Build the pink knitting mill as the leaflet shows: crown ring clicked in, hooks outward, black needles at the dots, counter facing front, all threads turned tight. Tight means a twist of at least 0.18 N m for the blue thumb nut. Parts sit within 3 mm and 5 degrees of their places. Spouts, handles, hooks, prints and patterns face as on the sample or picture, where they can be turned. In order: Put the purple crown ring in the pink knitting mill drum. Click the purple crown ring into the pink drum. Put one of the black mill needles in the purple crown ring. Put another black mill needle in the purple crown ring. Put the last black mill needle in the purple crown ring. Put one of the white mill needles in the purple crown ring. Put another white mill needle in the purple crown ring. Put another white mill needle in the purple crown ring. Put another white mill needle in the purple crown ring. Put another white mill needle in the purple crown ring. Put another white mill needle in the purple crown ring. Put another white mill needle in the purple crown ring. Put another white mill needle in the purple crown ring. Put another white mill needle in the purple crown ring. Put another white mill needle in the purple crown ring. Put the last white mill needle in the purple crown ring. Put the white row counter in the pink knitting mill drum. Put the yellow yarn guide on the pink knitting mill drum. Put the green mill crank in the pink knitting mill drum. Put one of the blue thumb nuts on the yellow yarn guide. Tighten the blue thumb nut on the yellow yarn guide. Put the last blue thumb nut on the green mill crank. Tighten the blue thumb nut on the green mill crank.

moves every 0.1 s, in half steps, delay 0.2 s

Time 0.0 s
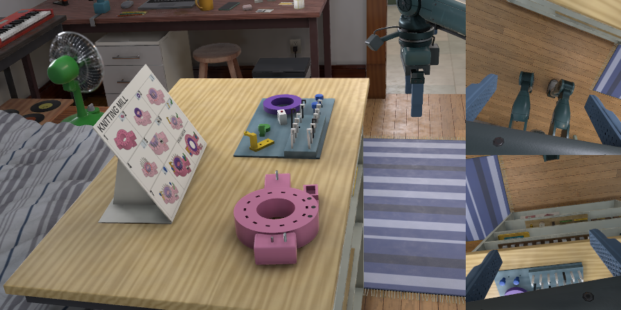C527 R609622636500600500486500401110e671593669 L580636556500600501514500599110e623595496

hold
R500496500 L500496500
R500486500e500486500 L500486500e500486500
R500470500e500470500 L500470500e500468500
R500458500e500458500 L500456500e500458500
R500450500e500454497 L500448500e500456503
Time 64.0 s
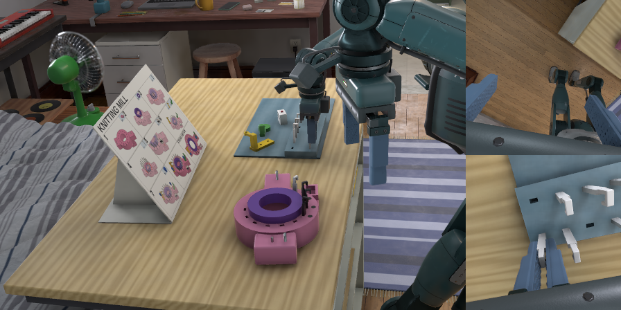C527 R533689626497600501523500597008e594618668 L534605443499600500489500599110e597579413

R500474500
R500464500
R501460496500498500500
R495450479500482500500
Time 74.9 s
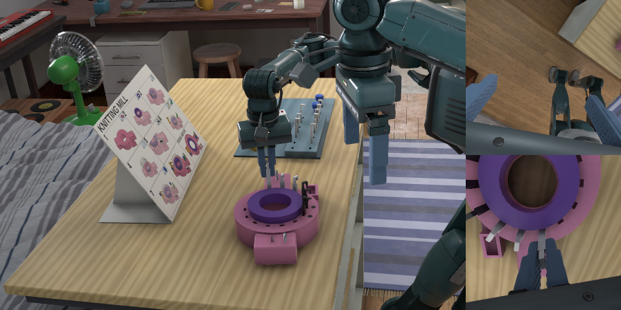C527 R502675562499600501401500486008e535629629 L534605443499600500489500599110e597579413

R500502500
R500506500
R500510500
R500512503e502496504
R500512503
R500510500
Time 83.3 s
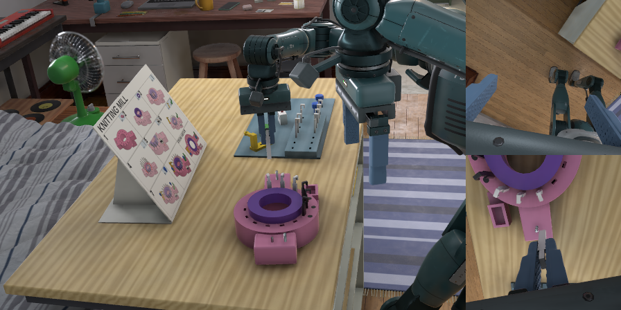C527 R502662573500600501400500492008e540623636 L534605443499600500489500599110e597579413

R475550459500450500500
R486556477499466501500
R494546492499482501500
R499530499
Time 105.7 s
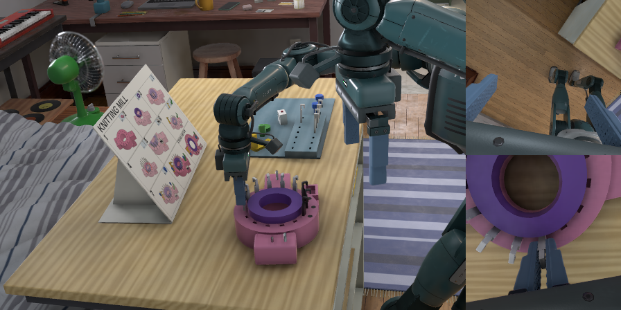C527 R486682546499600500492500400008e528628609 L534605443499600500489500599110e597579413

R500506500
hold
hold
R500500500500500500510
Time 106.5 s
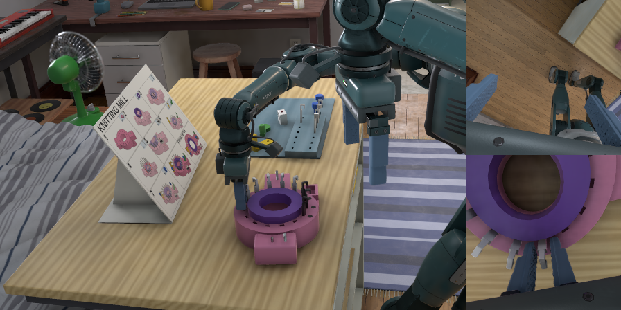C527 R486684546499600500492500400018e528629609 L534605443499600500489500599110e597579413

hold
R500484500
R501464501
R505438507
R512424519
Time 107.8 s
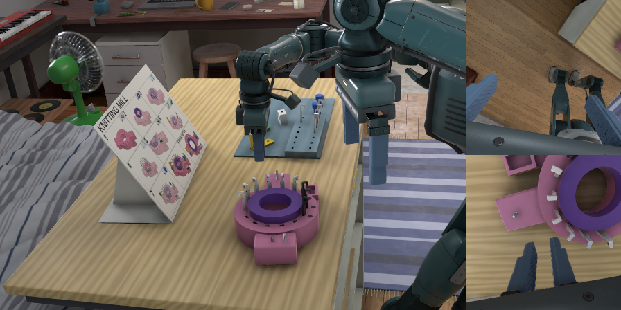C527 R499668571498600500488500401018e539623635 L534605443499600500489500599110e597579413

R549504595501504499500
R549506595500504500500
R549506595500504500500
R548504597
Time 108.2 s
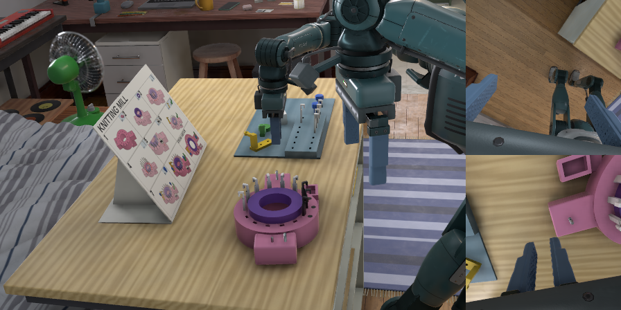C527 R510668592498600501485500401018e555623652 L534605443499600500489500599110e597579413

R548504594501504499500
R548504594
R549504595501504501500
R549504595501504501500
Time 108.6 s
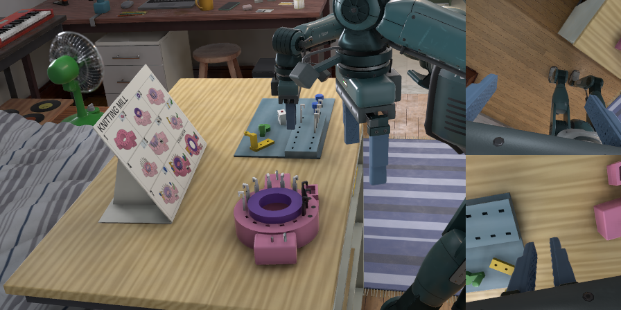C527 R521670613498600501482500402018e576621664 L534605443499600500489500599110e597579413

R548506594500504500500
R546510595500504500500e595488505
R543528587500504500500
R535546575500504500500
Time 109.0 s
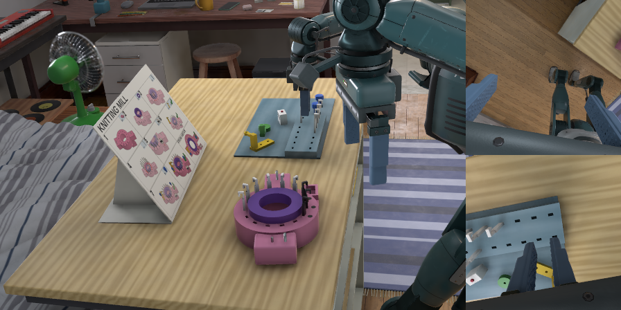C527 R532671636497600501479500402018e604616669 L534605443499600500489500599110e597579413

R521560548
R507564517
R500554503
R499538501
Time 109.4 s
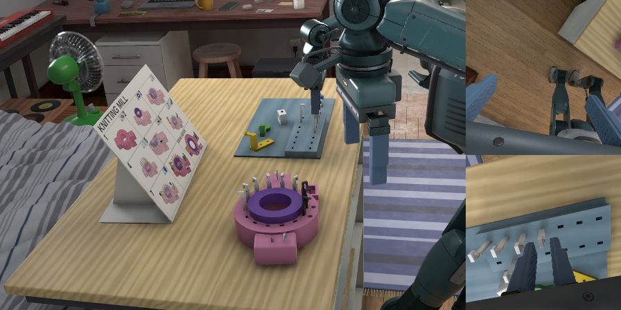C527 R539681649497600501477500403018e612614668 L534605443499600500489500599110e597579413

R500520500
hold
hold
hold
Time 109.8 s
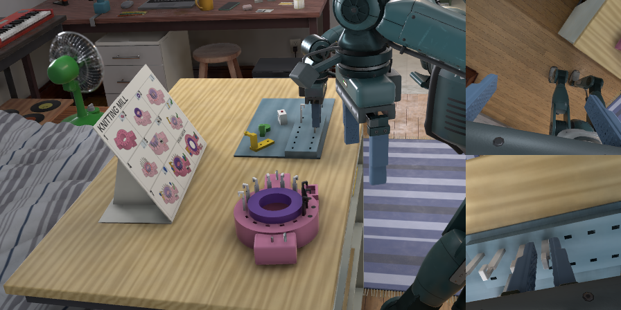C527 R539689650497600501477500403018e611614668 L534605443499600500489500599110e597579413

R499500499501500501489
hold
R500500500500500500500
hold
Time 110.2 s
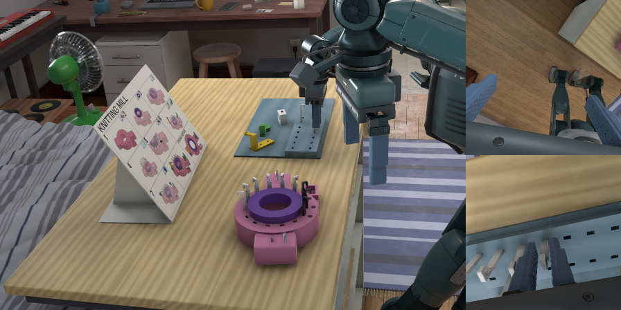C527 R539689649497600501477501403012e611614668 L534605443499600500489500599110e597579413

hold
R500500500500500500497
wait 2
R500486500
R500472500
R501462499
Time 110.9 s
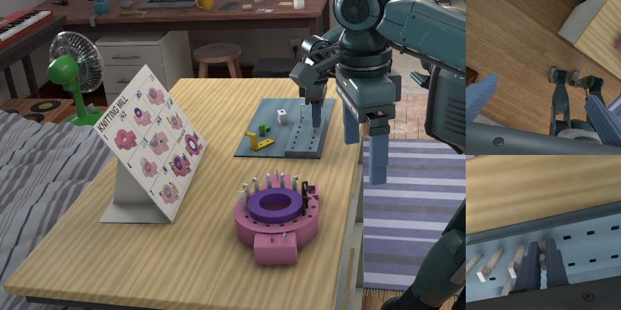C527 R539688649497600501477501403008e611614668 L534605443499600500489500599110e597579413

R500454494500504500500
R489446471500522500500
R474444442499542499500
R462456417497556500500
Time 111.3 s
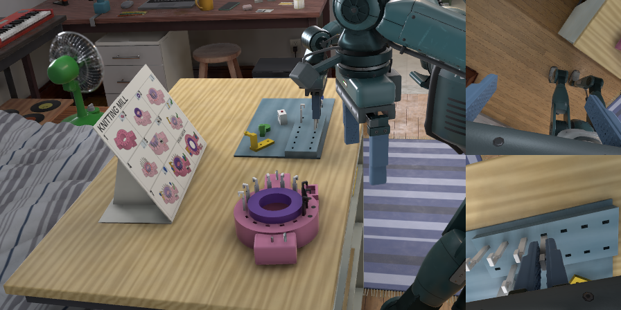C527 R539681649497600501476501403008e612614668 L534605443499600500489500599110e597579413

R457472405497562500500
R454482399497564500500
R452484398497566500500
R452484398497568500500
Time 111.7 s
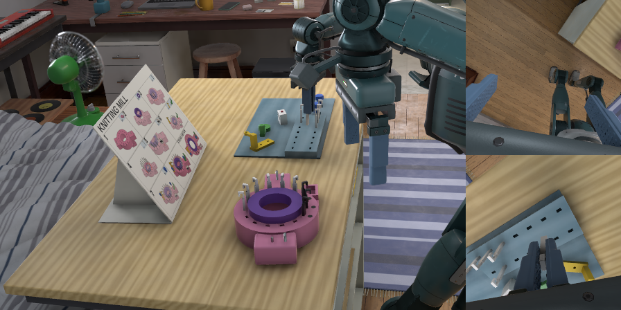C527 R530671630497600501438499422008e593618668 L534605443499600500489500599110e597579413

R453486396497568500500e386512465
R452486398497566500500e389502456
R454484399497564500500e394502445
R454484399497566500500e400502440
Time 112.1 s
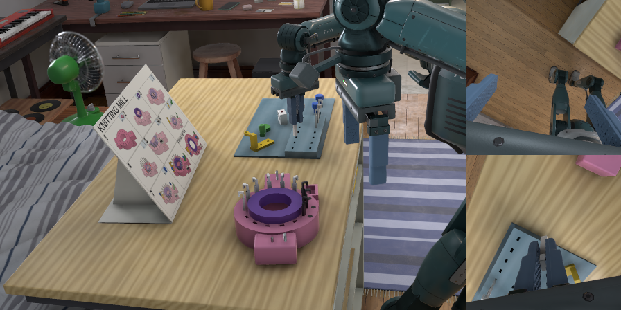C527 R520667607498600501408498461008e568621661 L534605443499600500489500599110e597579413

R452486398497568500500e406500431
R452486398499566501500
R453484396499566501500
R454486399497566500500
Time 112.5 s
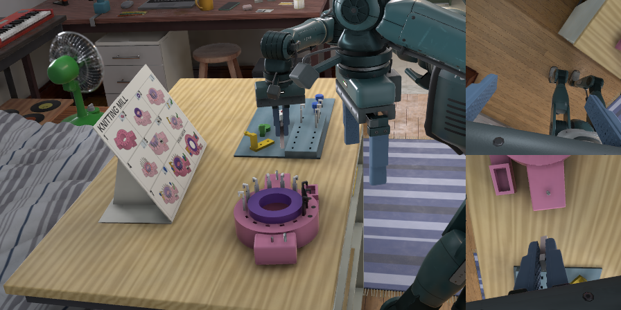C527 R509664585498600501400498509008e547621646 L534605443499600500489500599110e597579413

R452486398497566500500
R454490399499564501500
R452496398499566501500
R452508401497566500500
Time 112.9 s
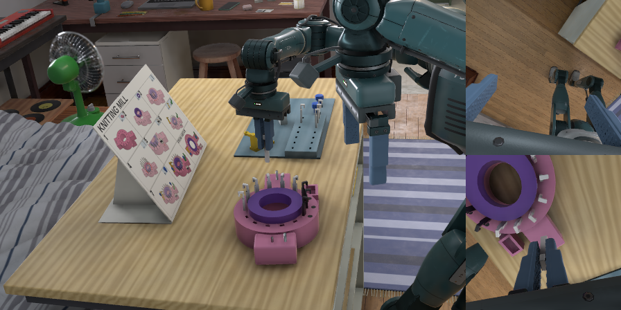C527 R499661563499600501416499555008e533620626 L534605443499600500489500599110e597579413

R455524406497562500500
R465552428499554501500
R475570453499542501500
R486560479499522501500
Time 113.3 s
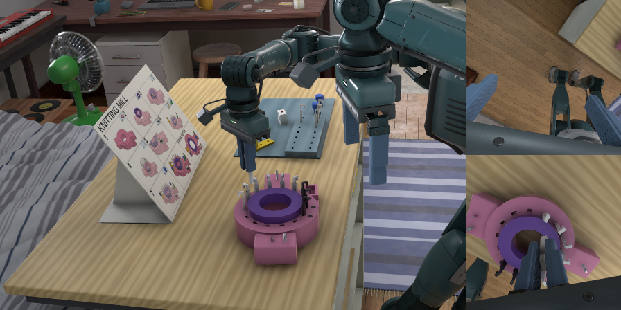C527 R491663544499600500446499584008e527620609 L534605443499600500489500599110e597579413

R494540495500508500500
R499518501
hold
hold
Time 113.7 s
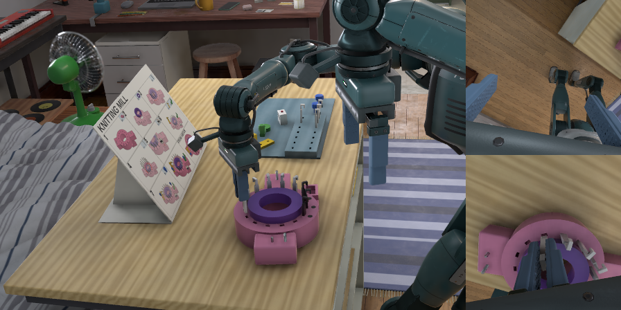C527 R487675538499600501464499593008e526625602 L534605443499600500489500599110e597579413

hold
R500502500
R501504501
R501508501
R501510501
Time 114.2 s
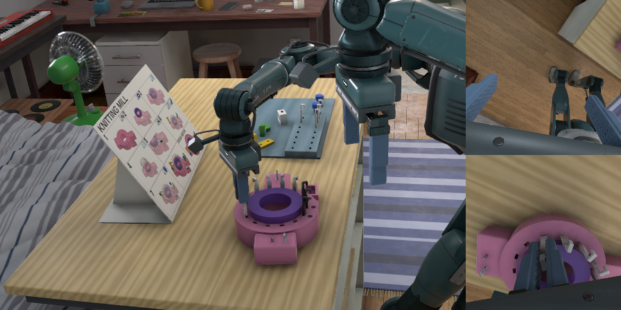C527 R487676538499600500464499593008e526626602 L534605443499600500489500599110e597579413

R500512500
R500512500
R500512500
R500512500
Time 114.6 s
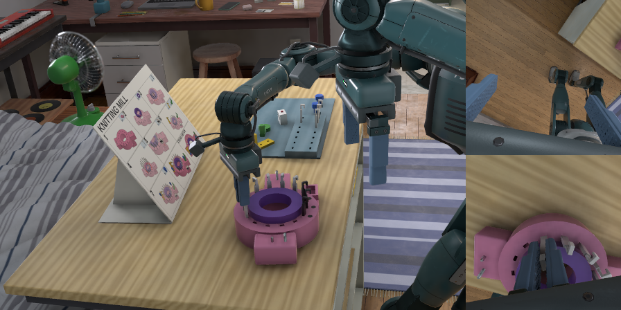C527 R488678538499600500464499593008e526627603 L534605443499600500489500599110e597579413

R500512500
R500512500
R500512500
R500512500
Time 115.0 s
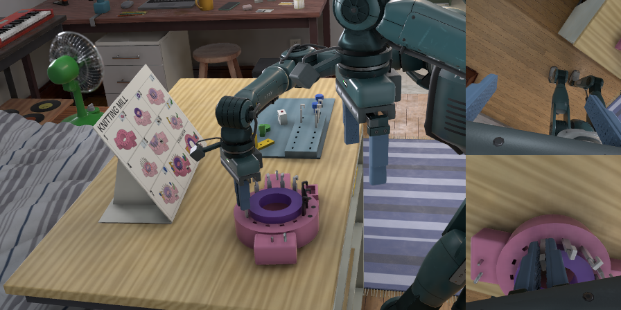C527 R488680538499600500464499593008e526628603 L534605443499600500489500599110e597579413

R500510500
R500510500
R500510500
hold
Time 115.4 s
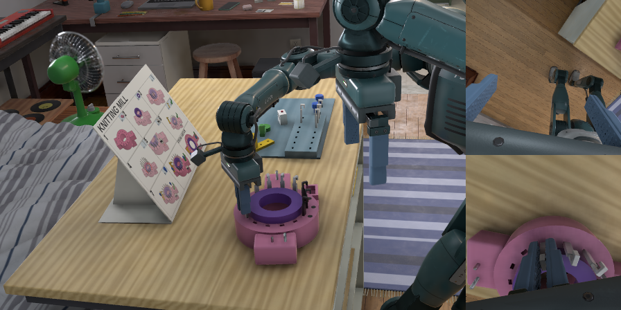C527 R488683538499600500464499593008e526629603 L534605443499600500489500599110e597579413

hold
R500500500500500500510
hold
hold
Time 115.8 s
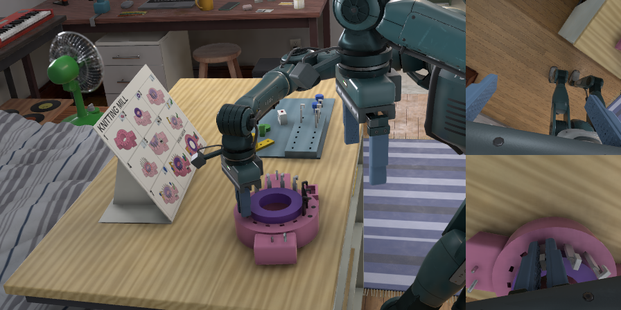C527 R488684538499600500464499593008e526630603 L534605443499600500489500599110e597579413

hold
hold
hold
hold
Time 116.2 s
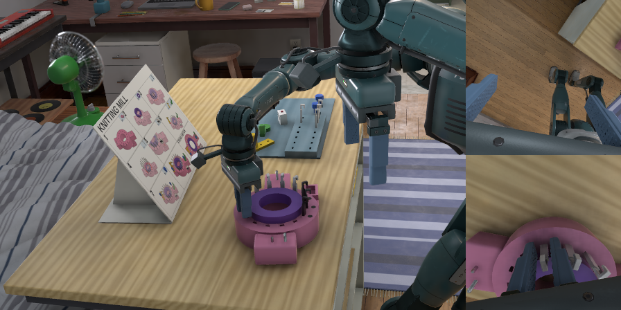C527 R488684538499600500464499593018e526630603 L534605443499600500489500599110e597579413

R500484500
R501464501500498500500
R506436508499494501500
R511420521500486500500
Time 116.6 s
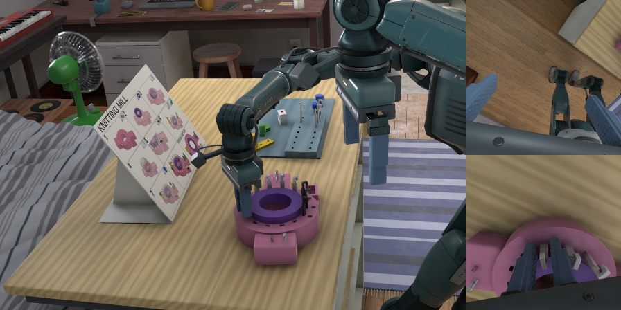C527 R488683538499600500464499593018e526629603 L534605443499600500489500599110e597579413

R524436551500468500500
R537466582501450501500
R543490598503442500500
R545498600501440499500
